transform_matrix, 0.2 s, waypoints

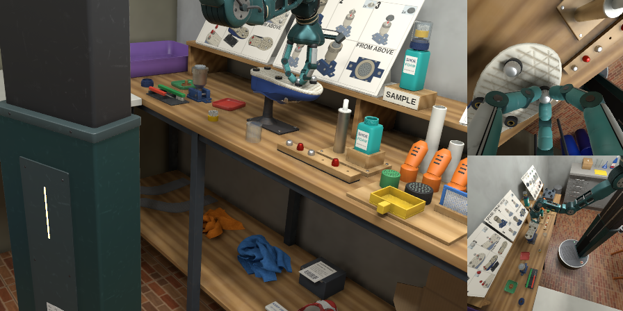R 596 -123 179, -11 1 -99, -99 6 11, 14, tips 0 -15 152, 13 8 152, -13 8 152. Base. Camera -696 -640 504, 81 44 -38, 50 -86 6
matrix: -0.056 -0.992 -0.113 0.596 -0.998 0.056 0.008 -0.123 -0.002 0.113 -0.994 0.179; gripper: 0.014; thumb: 0.000 -0.015 0.152; index: 0.013 0.008 0.152; middle: -0.013 0.008 0.152
base: 0.000 0.000 0.000

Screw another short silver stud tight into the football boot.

matrix: -0.052 -0.992 -0.113 0.595 -0.999 0.051 0.008 -0.123 -0.002 0.113 -0.994 0.180; gripper: 0.013; index: 0.014 0.008 0.152; middle: -0.014 0.008 0.153
